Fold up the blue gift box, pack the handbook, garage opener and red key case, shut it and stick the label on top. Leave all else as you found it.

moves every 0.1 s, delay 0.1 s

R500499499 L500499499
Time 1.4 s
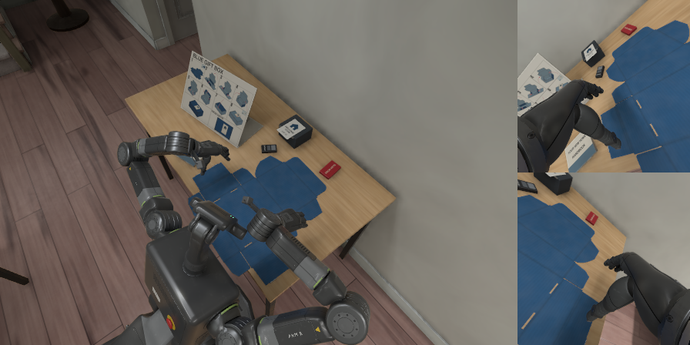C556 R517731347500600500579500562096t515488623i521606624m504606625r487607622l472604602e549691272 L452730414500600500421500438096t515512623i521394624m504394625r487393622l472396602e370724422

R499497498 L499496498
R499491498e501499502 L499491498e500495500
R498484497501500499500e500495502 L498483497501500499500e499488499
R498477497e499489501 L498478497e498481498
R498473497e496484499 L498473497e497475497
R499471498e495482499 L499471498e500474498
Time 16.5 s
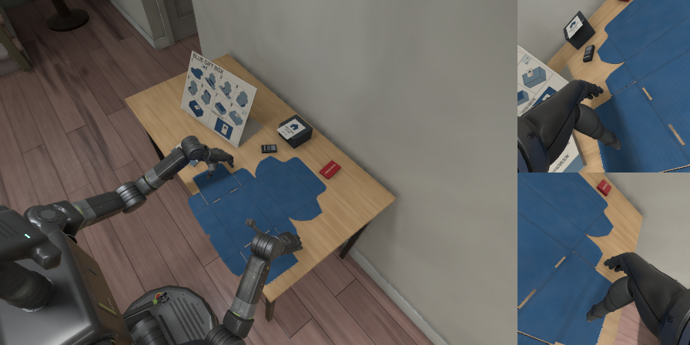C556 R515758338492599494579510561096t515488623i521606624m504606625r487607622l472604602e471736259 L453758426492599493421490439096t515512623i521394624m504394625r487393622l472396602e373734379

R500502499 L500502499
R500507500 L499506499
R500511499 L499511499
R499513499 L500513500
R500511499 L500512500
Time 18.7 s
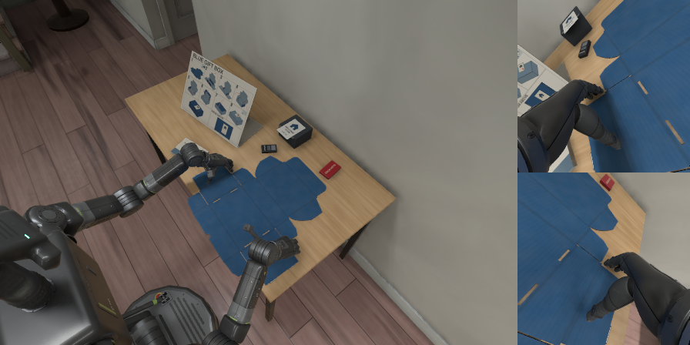C556 R513765336493600494579509561096t515488623i521606624m504610625r487607622l472604602e468740255 L451765424493600495421491439096t515512623i521394624m504388624r487393622l472396602e370738377

R498500464m500495501 L493500462m500505502
R500500463m500496501 L494500459m500506501
R500500463m500496501 L494501458
R500501464 L494501460m501505501
R499501471 L495501467m501504501
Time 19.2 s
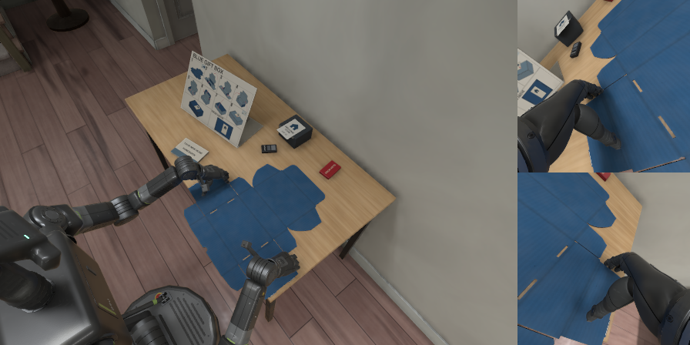C556 R512764320492600494579510561096t515488623i521606624m505606626r487607622l472604602e467743242 L448764407493600495421491439096t515512623i521394624m504393625r487393622l472396602e364745370

R499501479 L496501476
R499500488m499498500 L498501487
L499501494
Rm498498500 Lm501503500
hold
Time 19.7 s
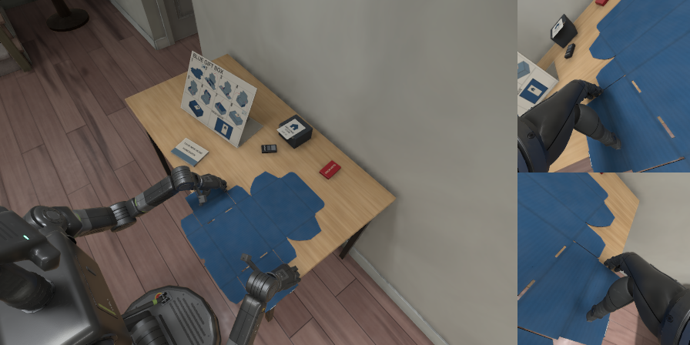C556 R512764312492600494579510561096t515488623i521606624m505606625r487607622l472604602e466744234 L447764397493600494421491439096t515512623i521394624m504394626r487393622l472396602e363748367

hold
R501492501m499499500 L501493500
R500485505500498500500 L502483503498500500500i501501500
R488483515501492499500m500501500 L501472511495500495500m500501500
R473489526502486499500m501502500 L499466519491500489500i500499500m499498500
R461495532503481498500 L495464524488500485500
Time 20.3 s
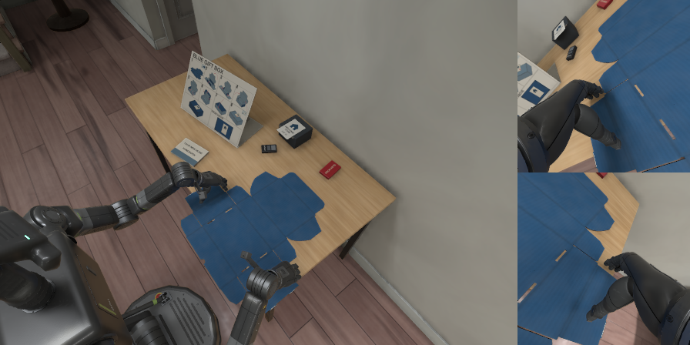C556 R511760314492600494576510564096t515488623i521606624m503604625r487607622l472604602e468743236 L448759399494599491421490439096t515512623i522395624m505396625r487393622l472396602e365746369

R457497534503480498500 L494465526487499484500
R456499534503479498500 L496469524487499484500m500499500
R455499534503479499500 L499473522487499485500
R455500532504479499500 L503478519486498486500
R455500531504479498500 L506482518486496486500
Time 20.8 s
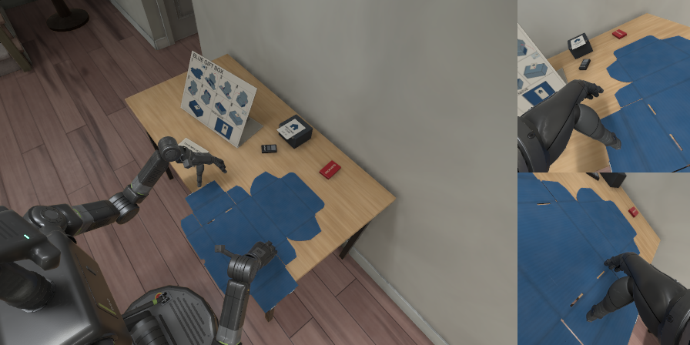C556 R489759332497600497548504588096t515488623i521606624m504606625r487607622l472604602e464745244 L447742411522592469420499440096t515512623i521394624m504394626r487393622l472396602e366742374

R457500529503479498500 L511486517485494485500
R460500526503481498500 L515489516484494484500
R471506518502487499500 L518492515483494485500
R483513509502493500500 L518494514484493485500
R494516502502497499500 L518497513484493486500
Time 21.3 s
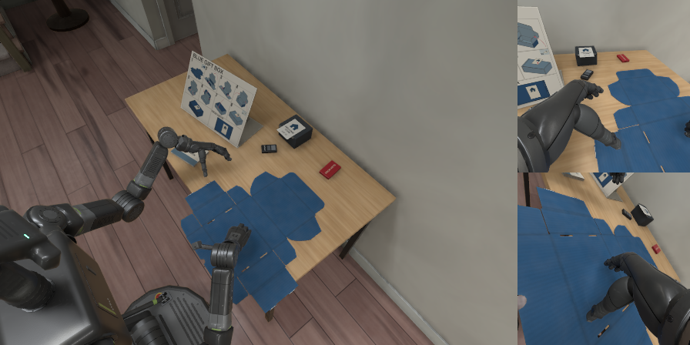C556 R471760344501600501521499598096t515488623i521606624m504606625r487607622l472604602e461746250 L454736418545575451425501434096t515512623i521394624m504394626r487393622l472396602e371740374

R497515499503499497500 L519500511484493485500
R498509497507500491500 L520505510485494485500
R497503496510500486500 L520511509487494486500e509501493
R496502495512500484500 L520517508488494486500e503501497
R496502495513500483500 L520521507488494486500e500501499
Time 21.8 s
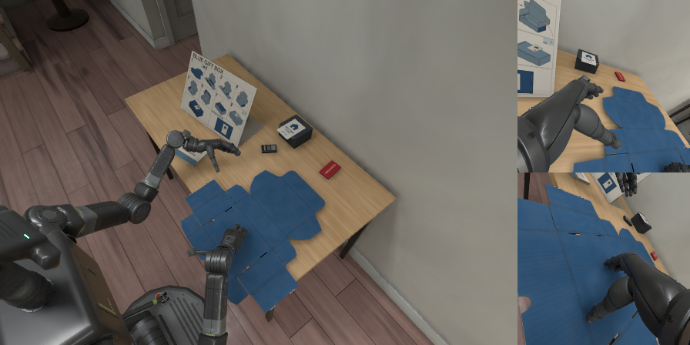C556 R469765345511599509518489598096t515487623i521606624m504606625r487607622l472604602e457749244 L464737424566547441433500426096t515512623i521394624m504394626r487393622l472396602e378740371

R496503495513500483500 L518521506489495488500e504499498
R497503495513500482500t500502501 L515517505491496490500e508498497
R497503496513500482500 L509509502495497494500
R497503496514500482500
R498504496514500483500
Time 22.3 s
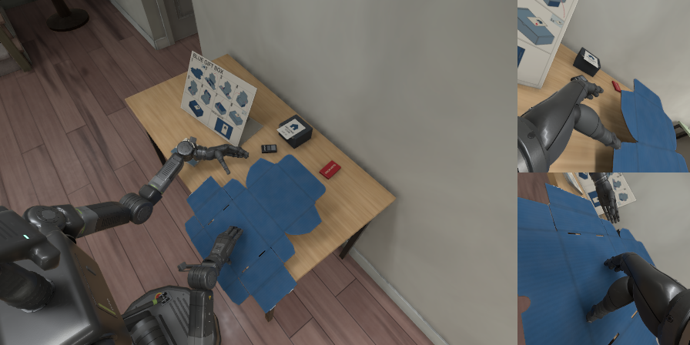C556 R468765344540586531510462592096t515487623i521606624m504606625r487607622l472604602e445755230 L472745427577523440439500421096t515512623i521394624m504394626r487393622l472396602e380739370

R498504496513500483500t501503501
R499504497510500486500 L500499500500500500500
R500503498507500490500
R501502499504500495500t501503501
R502502499
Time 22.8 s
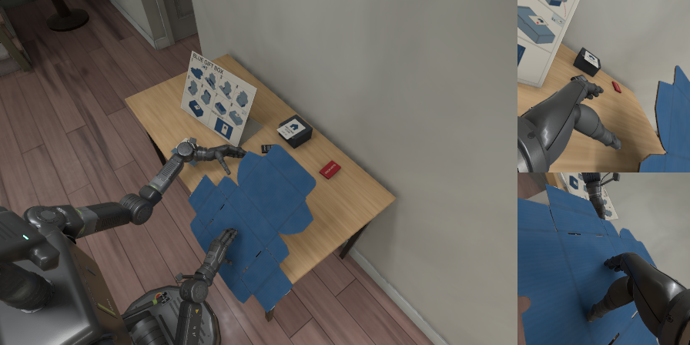C556 R467765343557569544500446584096t515487623i521606624m504607625r487607622l472604602e435758224 L472745427577523440439500421096t515512623i521394624m504394626r487393622l472396602e380739370

hold
hold
Rt503503501 L501500499
Rt502503501
L502501500
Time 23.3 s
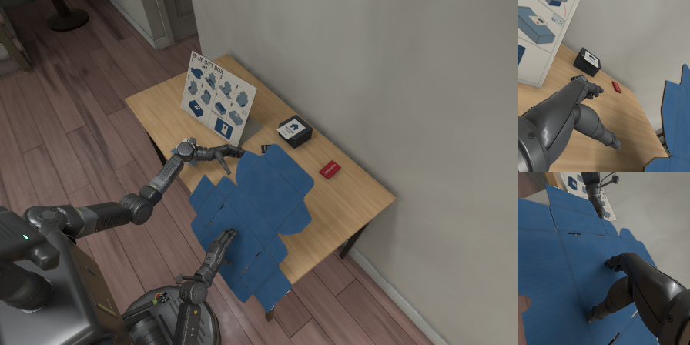C556 R467765343558568545499445583096t515487623i521606624m504607625r487607622l472604602e433758224 L472745427577523441439500421096t515512623i521394624m504394626r487393622l472396602e380739370

Rm500498500
Rt501504501 L501500500
hold
hold
Rm501498501
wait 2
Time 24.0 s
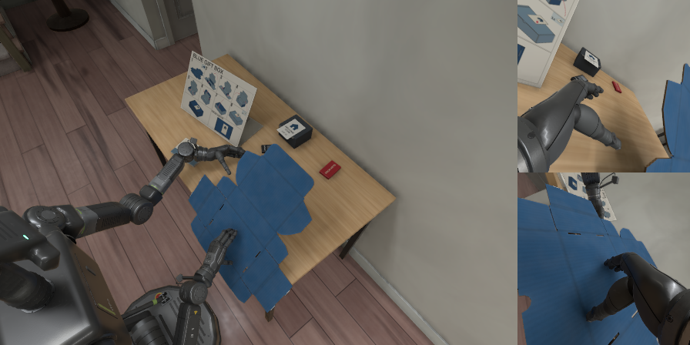C556 R467765343558568545499445583096t515487623i521606624m504607625r487607622l472604602e433758224 L473745427577523441439500421096t515512623i521394624m504394626r487393622l472396602e380739370

hold
hold
Rm500498500
Rt501505501
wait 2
Rt501506502
hold
Rt501506501m499499501 L500497497
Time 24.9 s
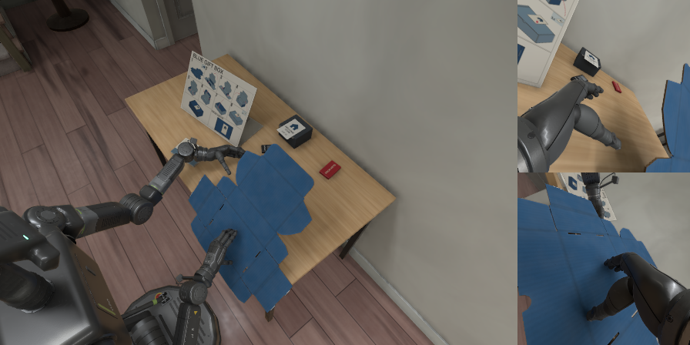C556 R467765343558568545499445583096t515489623i521606624m504606625r487607622l472604602e433758224 L473745427577523440439500421096t515512623i521394624m504394626r487393622l472396602e380739370

Rt501505501 L498491491500502500500
L503488481500504500500e492506497
Rt501503500 L517490468500508500500e492502502
L530495458500512500500e498496506
Rm500499500 L538499453500514500500e511492504
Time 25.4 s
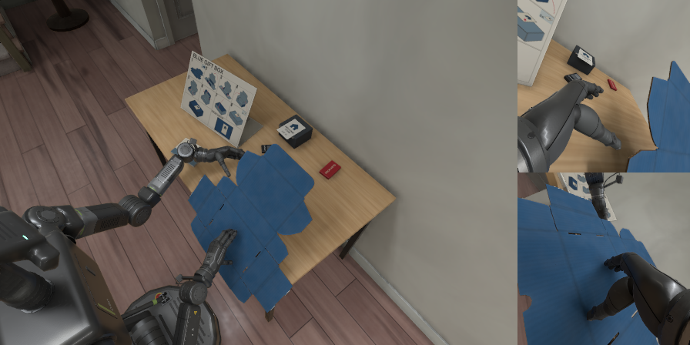C556 R467765343558568545499445584096t515489623i521606624m504606626r487607622l472604602e433758224 L474742420574523437435500424096t515512623i521394624m504394626r487393622l472396602e378740369

R503501501500500501500 L537500455500514500500
R504501501499500503500t502504501 L533499461500512500500
R504501502497499506500 L525499470501509500500
R505500502494498512500 L514500483501505501500
R506501503492498517500 L507501492502502502500
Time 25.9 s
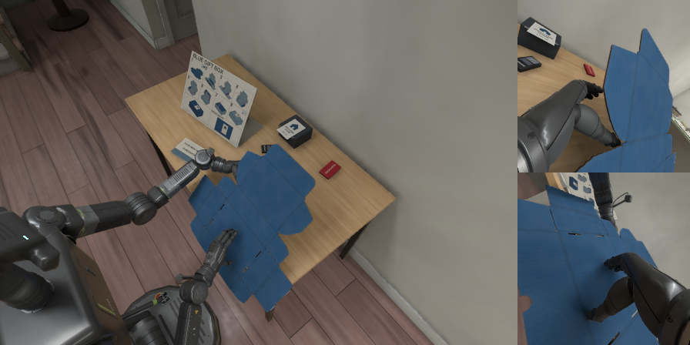C556 R467765343554572544501448585096t515489622i521606624m504606625r487607622l472604602e439757225 L491741398558523422420500440096t515512623i521394624m504394626r487393622l472396602e387736369

R506501503490498519500 L502502499502500502500
R505502503489498519500m501500500 L501503500503500501500
R506504503489498520500m501500500 L501506501502500501500
R507506502488498520500t499497500 L501508500502499502500
R507507502487498521500t498495500m502502501 L501509500502499502500t503503499
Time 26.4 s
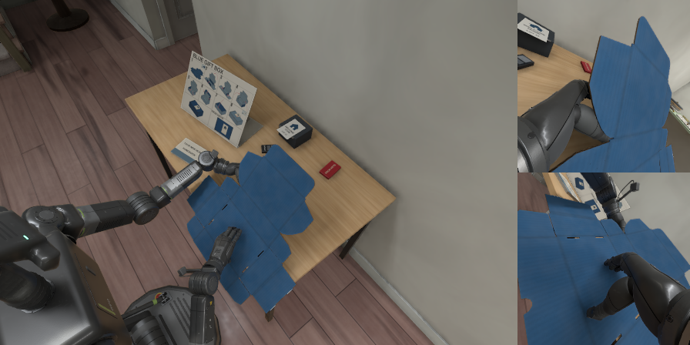C556 R468765344531588535510460591096t517493623i521606624m503605624r487607622l472604602e452753230 L492744398557527422419500441096t513510624i521394624m504394626r487393622l472396602e387735369

R506508502486499521500t498496500 L501511499503499502500t504504499
R506509503485500521500t499497499m502502502 L500512499503499502500t505505499
R505510503484500520500t499498499 L499512498502498502500t506506499
R504512502483500519500m501503502 L497512498502498502500t507507498
R502512501484500515500 L495509497502497503500t509508498
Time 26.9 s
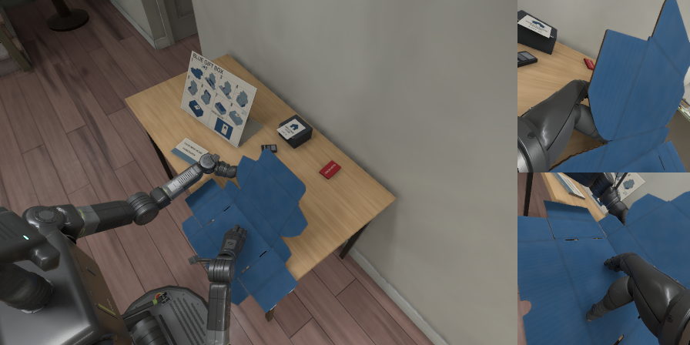C556 R469765345501598519517482597096t516488623i521606624m505604625r487607622l472604602e462747239 L492750398557532424420501440096t511508624i521394624m504394626r487393622l472396602e387736369

R500512500486500504500m500505502 L491504495504497504500t509509498
R497512499488500493500t498499500m500506501 L486498492505496505500t509509497e474516499
R495512498490500484500 L482496489505497505500e468515502
R495512498490501481500t498500500m499507500 L481496486505498505500t506508497e469514501
R496512499491501480500m499507500 L482498485504499504500t505508497e475512498
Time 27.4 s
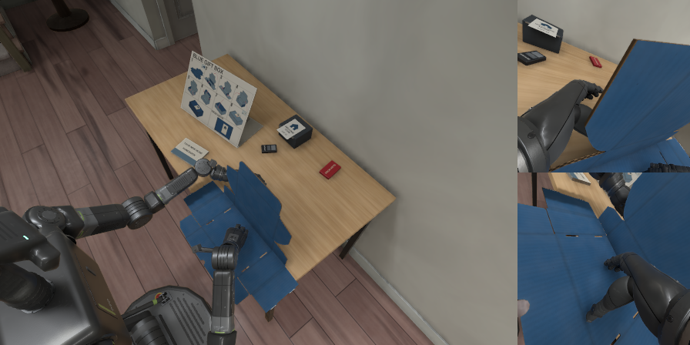C556 R469766345505600502518497598096t515487623i521606624m505604626r487607622l472604602e465744247 L486752395558541430423501436096t518511623i521394624m504394626r487393622l472396602e376743367

R497512499492500480500m499507500 L483501486504500504500t502507497
R498511498492500480500 L483504486503500504500t501507497
R498510498493500482500m500506500 L487505492502500503500t499507497
R500509497495501488500t501501500 L497502506499499500500t497506498
R502509497496501493500m500497500 L509498521498497498500t495505498
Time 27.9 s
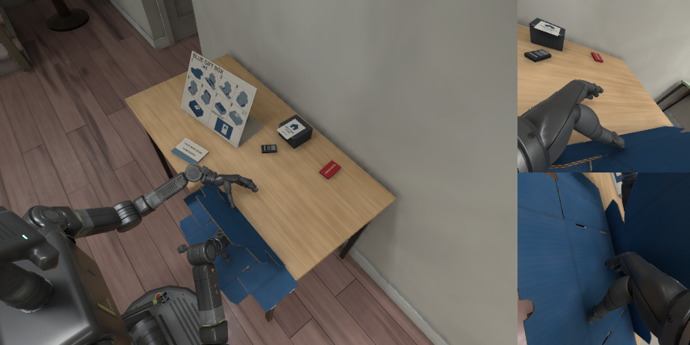C556 R468766346535593496518498598096t513487622i520607624m504611626r487607622l472604602e463744251 L479753390557548433424500435096t522513622i521394624m504394626r487393622l472396602e368747366

Ri502498501m500495500 L516500532499494498500t495503499
Rt501501501i503498501m500495500 L517506535504492501500t496501499
Ri503497501 L515512536509489505500t496500500
Rt502502501 L507514537512487507500t496499500
Rt504501501 L492512538511486507500t500499500
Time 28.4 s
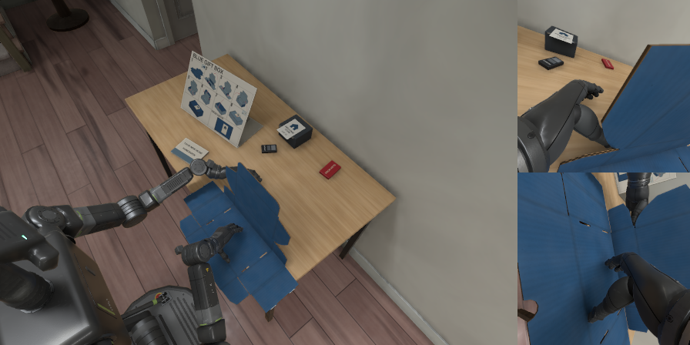C556 R468766346541591495518497598096t512487622i520607624m504607626r487607622l472604602e463744251 L485755404563550441431502428096t517516621i521394624m504394626r487393622l472396602e375742370

Rt505502501i504496502 L478507535509487506500t498498500
L471501525507488504500t502499500
Rt505502501i504495502 L470495510505489503500t497498501
Rt505502501 L472488492503490502500
Rt506502501 L475483478501490501500t502499501
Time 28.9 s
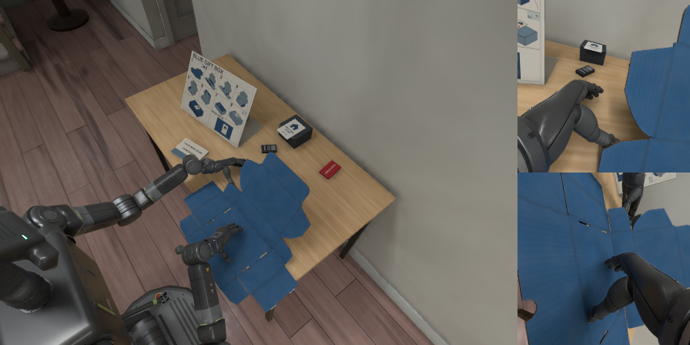C556 R468766346542591495518497598096t513487623i521607624m504607626r487607622l472604602e463744251 L474758418569564465449508415096t515512622i521394624m504394626r487393622l472396602e365746369

L481482470500489500500
Rt506503501i503495502 L489484467500487500500t501501500
L500487466500487500500t501502499e501514471
Rt506503501i503494502 L510492467499487500500t502503499e505508480
L520498471499488500500t504503499e511503487
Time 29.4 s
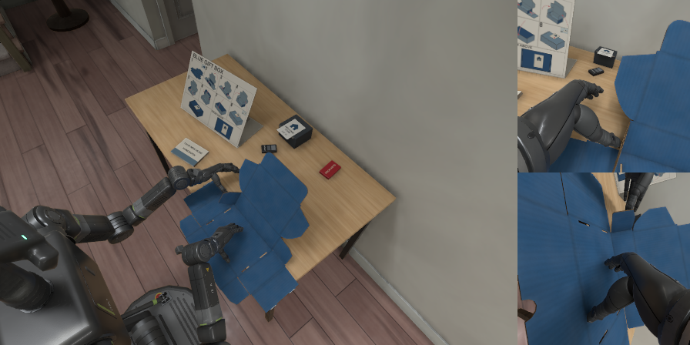C556 R468766346542591495518498598096t514487623i521607624m504607626r487607622l472604602e463744252 L468751406574564479465508407096t514510623i521394624m504394626r487393622l472396602e361753357

Rt506504501 L517500481501489500500t502502499e509500495
Rt507504501i503493502 L498497498503493502500t502501499e493499508
Rt507505502 L473495511506499503500t502499500
Ri502492503 L457496513509506503500t499498500
Rt507506502 L454499508510510502500t501499501
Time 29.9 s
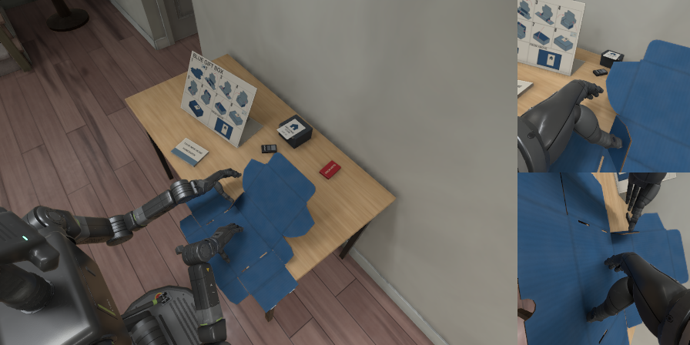C556 R468766345541591495518498598096t515487622i522608623m504607626r487607622l472604602e463744252 L468749400575566492479512403096t518512622i521394624m504394626r487393622l472396602e359754356

Rt507506502i502491503 L463500503508510501500t499501501
Rt507507502 L476500500505507501500t497502501
L490500500t499501500
Ri502491503 L498500500501501500500t498500500
Rt507507502
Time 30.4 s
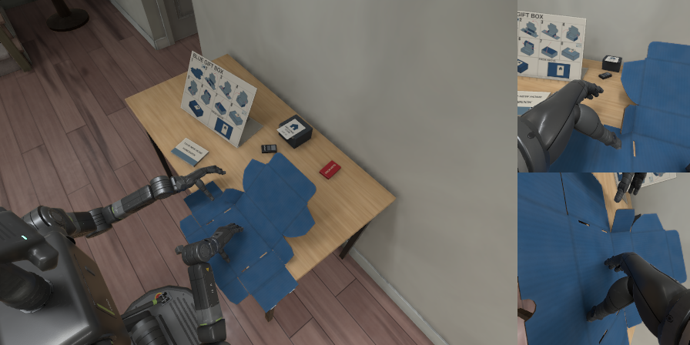C556 R468766345542591495518498598096t515488623i521607624m504607626r487607622l472604602e463744252 L452749402572568490467522408096t516513623i521394624m504394626r487393622l472396602e339751362

Ri502490503
Rt507508502i502490503
hold
Ri502489503 L502500501
Rt507509503
L502501501
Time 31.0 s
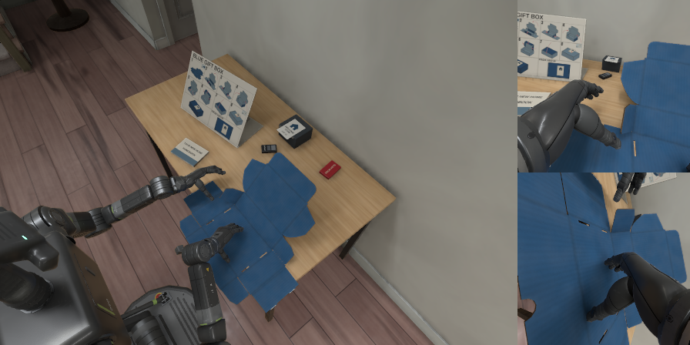C556 R468766345542591495518498598096t515488623i521607623m504607626r487607622l472604602e463744252 L452749402572568491467523408096t515512623i521394624m504394626r487393622l472396602e339751362

Rt507510503i502488504
hold
Ri502486504
R502509497
R502503497i501486503e503497500 L499500496502502500500
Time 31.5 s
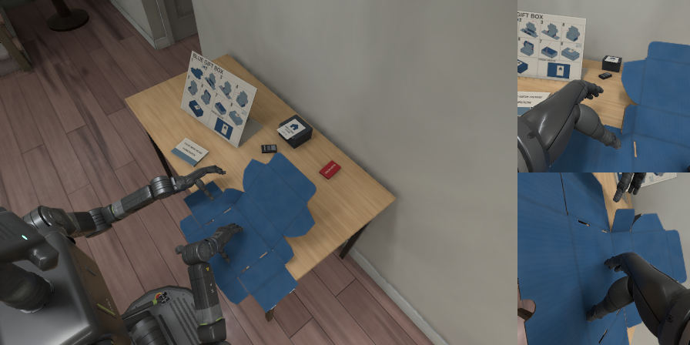C556 R468766346542591494518498598096t515488623i521607624m504607626r487607622l472604602e463744252 L452749402573568490467523408096t515512623i521394624m504394626r487393622l472396602e339751362

R502494497498500501500t507509502 L496499491504505499500
R504490497497496504500 L491499482508509498500
R507488497498490507500t502503501i501493502 L487498474511512496500
R510489497498485509500t496494499i500505500 L483498469514514496500
R511492497499482510500t494492498i499511498 L482498467514515495500
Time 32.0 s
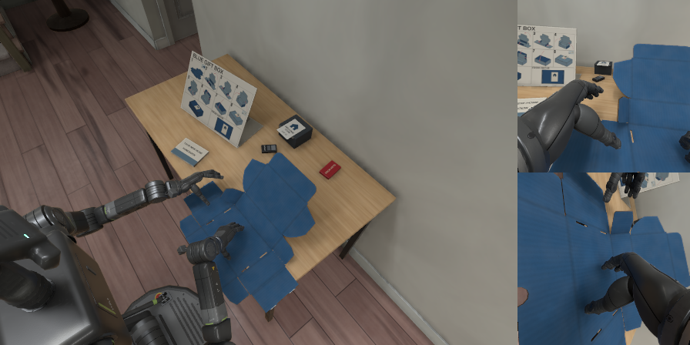C556 R470762345536593495509501600089t521496625i522593627m504607626r487607622l472604602e467742251 L448749395573567489456534417096t515512623i521394624m504394626r487393622l472396602e331750362

R511496498498482510500t495493498i499511497 L482498466514515495500
R511497500498482510500 L482499466514515495500
R511497501498482511500 L482499465514515496500
R512498501499482511500t499499500 L481500465514515496500
R512498502499482511500 L480500465514515495500
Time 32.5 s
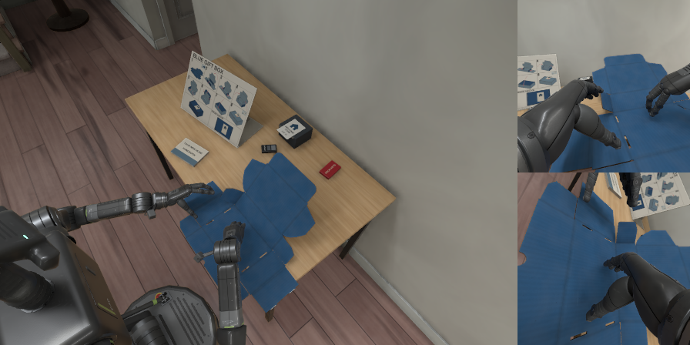C556 R474761345521598501478504597096t516488623i521604625m504607626r487607622l472604602e475735248 L440748378575565487442556441096t515512623i521394624m504394626r487393622l472396602e314743361

R511499502499482511500 L480501465514515495500
R510500503499483510500 L480503464514516495500
R508503503499485508500 L481505463514515495500
R505509502499490505500 L487512464513513495500
R502514501500495503500 L494519464512510495500
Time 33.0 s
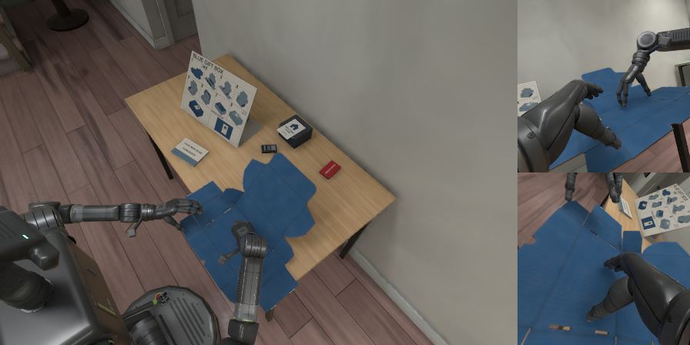C556 R479762347504600502451500587096t515488623i521604625m504607626r487607622l472604602e479730251 L430750361577562483436572472096t515512623i521394624m504394626r487393622l472396602e301734362

R501517499 L505528467510507495500
R500516499 L515534469508504495500
R501512498 L528529475505502496500
L539516482503501498500
L536495490500499500500
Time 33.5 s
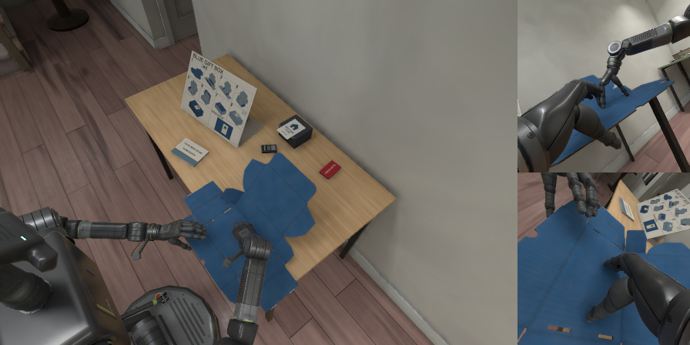C556 R479766347502600505449497586096t515487623i521604625m504607625r487607622l472604602e477731252 L439763345580558485441580489096t515512623i521394624m504394626r487393622l472396602e310746352

L524478495498498502500
L515466501496496503500
R500510498 L514462508494494505500t499495502
Rt501501500 L518464515492493505500t499493502e520503515
Rm502499501 L522469521491492506500t499492503
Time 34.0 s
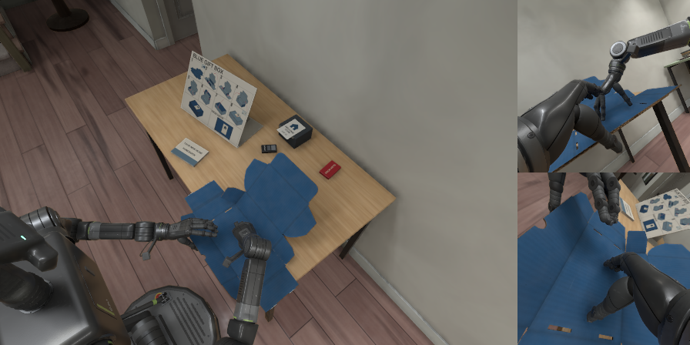C556 R479766347502600505449497586096t514487623i521604625m503607625r487607622l472604602e478731252 L446752345578561487438576481096t516518621i521394624m504394626r487393622l472396602e316749353

Rt502501500 L526477526491492505500t499491503
Rt502502501i500502499 L529484528490492505500t499491503
Ri500503499m502499502 L531495530490492505500t499492502
L530504531491493505500
Rt502502500m503499502 L514508535492491504500t498490503
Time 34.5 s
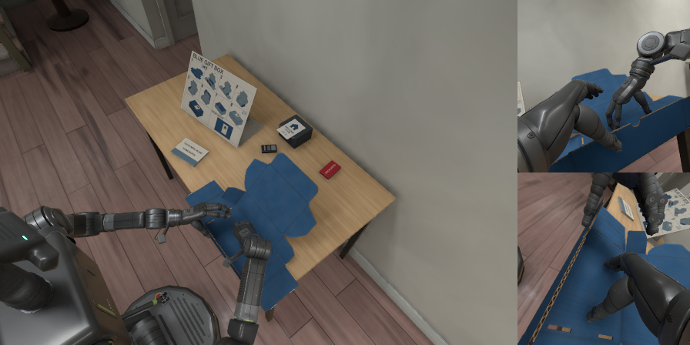C556 R479766347502600505450497586096t515488623i521605624m503607625r487607622l472604602e478731252 L461745359574566486435564459096t517516622i521394624m504394626r487393622l472396602e334751361

Rt502502500i500501500 L493507539492490504500t497489503
Rm503498501 L473505544492488504500
Rt502503501 L462502546492487505500t494493502
Rm503497501 L457502547493487505500
Rt502504501m503496501 L456501545493487505500t494497500e462482507
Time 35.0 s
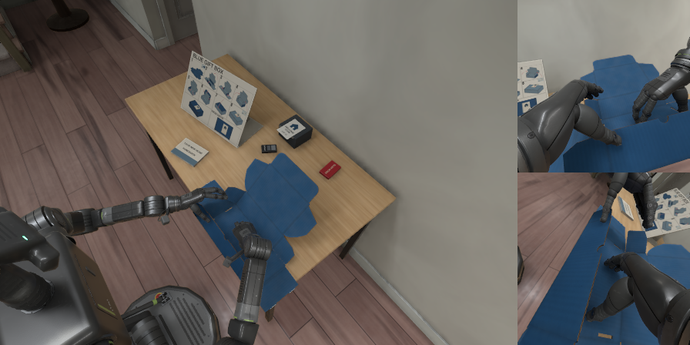C556 R479766347503600505450497586096t515488622i521606624m504608625r487607622l472604602e478731252 L451747377572569489440554441096t517508624i521394624m504394626r487393622l472396602e328749362

L457502541494489505500t495498500e462480507
R498510497497499500500 L460501534495491504500t495499500e465480505
L464503519500496502500t497500500e464480500
Rm503495501 L468505501505503499500e462479495
Rt501503500m503494501 L472507484511510497500t501501500
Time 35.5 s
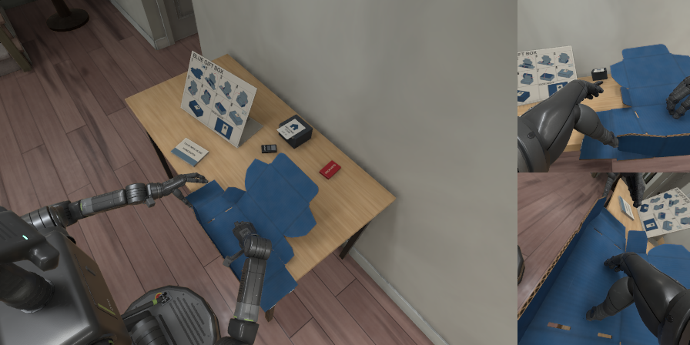C556 R479766348503600504450498586096t516489623i521606624m504608625r487607622l472604602e478731252 L430748391570572494445548431096t511508624i521394624m504394626r487393622l472396602e307738364

Rt500503500 L476507474513513496500t503503499
Rm503494502 L488506469513513496500t503504499
R499510497m503493502 L503506468510511496500t503503499
Rt500504501 L518500478507508497500
Rt500503501m503492502 L528493492
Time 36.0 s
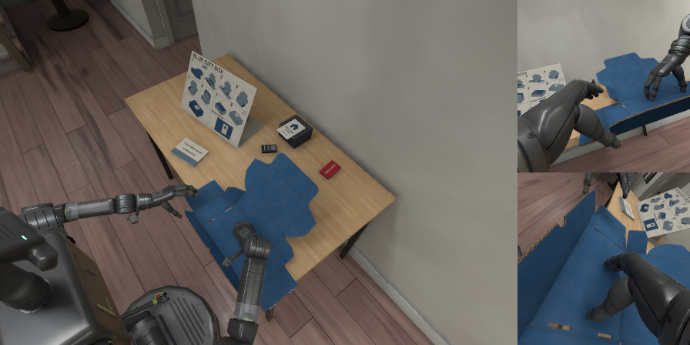C556 R479766347503600504450498586096t516489622i521606624m504608625r487607622l472604602e478731252 L427751378573568494438563453096t515512623i521394624m504394626r487393622l472396602e299735360

L532487506501502500500
Rm503492503 L533484512
Rt500504501 L534484510
Rt499504501m502492503 L537486502
L536490491
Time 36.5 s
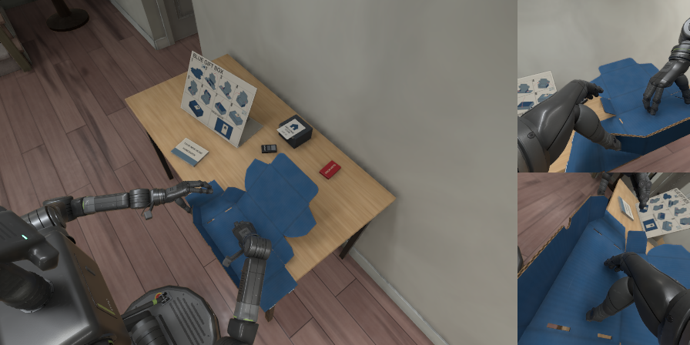C556 R479766348502600505450497586096t516488622i521606624m504607625r487607622l472604602e478731252 L441745381573568493437563455096t514514622i521394624m504394626r487393622l472396602e311737369

L534493483t501497501
L527497474
Rm502492502 L520499469t502496501
L509500483
Rt498504500m502491501 L498499505
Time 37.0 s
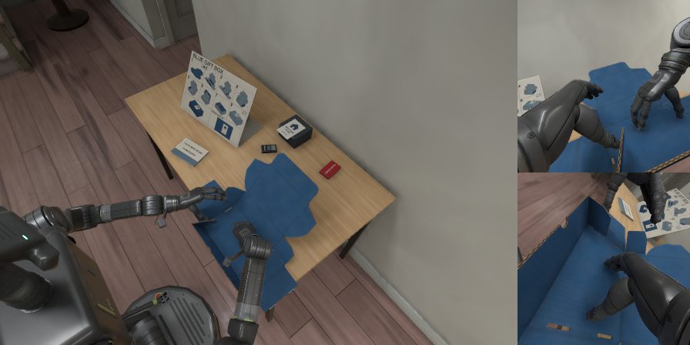C556 R479766348502600505450497586096t516488622i521606624m504607626r487607622l472604602e478731252 L454743371573568493437563455096t514511623i521394624m504394626r487393622l472396602e327747365

L493499520
L493499520t501500500
Rt498505501m502490502 L497499512
L499499505t501498500
Rm502490502 Lt501499500
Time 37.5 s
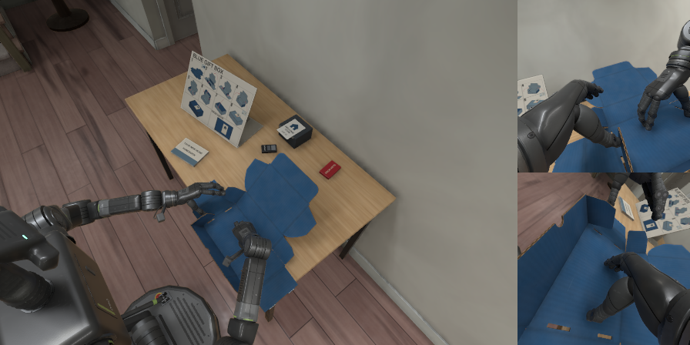C556 R479766348502600504450498586096t516488622i521606624m504607625r487607622l472604602e478731252 L451742377573568493437563455096t516510623i521394624m504394626r487393622l472396602e325744368

hold
Lt500499500
Rt498505501
hold
Rm502489502 L501500499
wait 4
Rt497505501
Rm502488502
Lt501500500
hold
Rm502488503
Rt497505501
hold
hold
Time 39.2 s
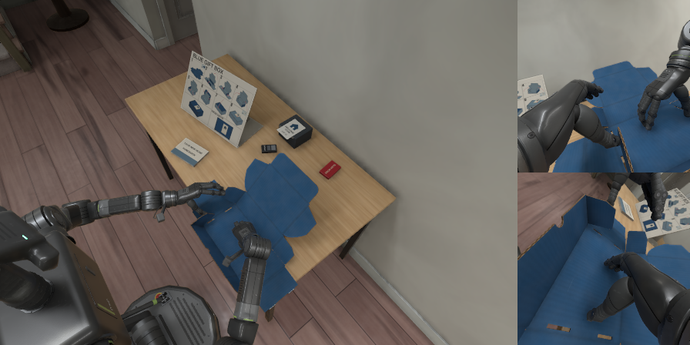C556 R479766348502600505450497586096t515488622i521606624m504606626r487607622l472604602e478731252 L451742377573568493437563455096t516508623i521394624m504394626r487393622l472396602e325744368

Rt498504501
hold
L500499500
Rm502489502 L495500504502501499500
L488502511505503499500
Rm502489501 L476507520509507498500t500503500
L465511527511509497500t499504500
L457516527512509495500
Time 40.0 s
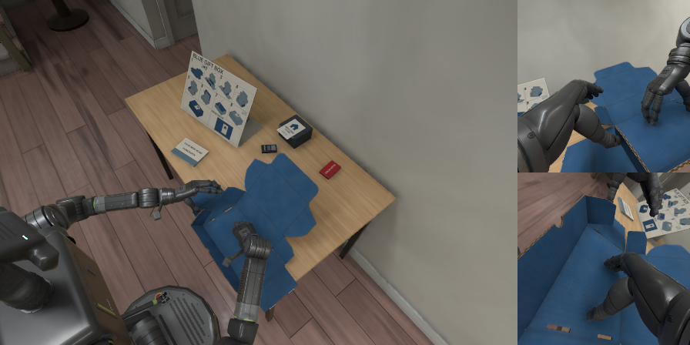C556 R479766348502600505450497586096t515489622i521606624m504606625r487607622l472604602e478731252 L445744383574567494436568464096t516510623i521394624m504394626r487393622l472396602e314734375

L454521522511509495500
L455528518510508495500
Rm502493502 L462532516508507495500
Rt499503500m502495502 L483535513505505497500
Rm501496502 L506534511
